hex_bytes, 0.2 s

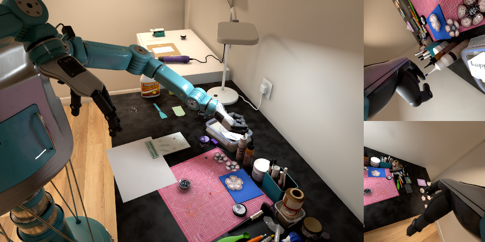R -182 311 419, 0 100 0, 87 0 -50, 96, tips 15 -12 123, 21 106 124, 4 106 125. L 255 585 758, 96 23 14, -12 -9 99, 4, tips 18 -33 106, 18 -61 108, 6 -43 74. Camera 754, 0 60 80, 100 0 0

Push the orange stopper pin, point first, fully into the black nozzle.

8008008008008008000008008008008008008008008008007D98037F8800800800F4B800800800800800800800800800
